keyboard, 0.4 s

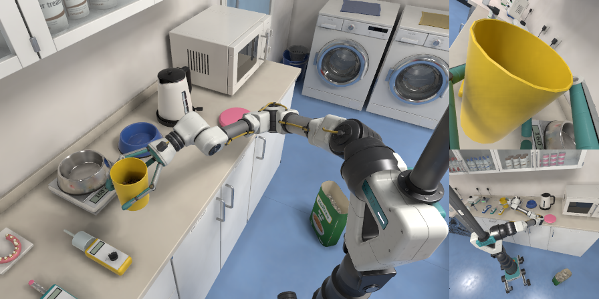R -302 678 561, -74 27 -62, -66 -8 75, 48, tips 0 -69 201, 13 7 198, 0 7 198. Base. Camera 1798, 1 68 73, 100 -1 0

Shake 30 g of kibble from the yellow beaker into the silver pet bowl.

> a66 r13 w63 i6 e2 j5 x15
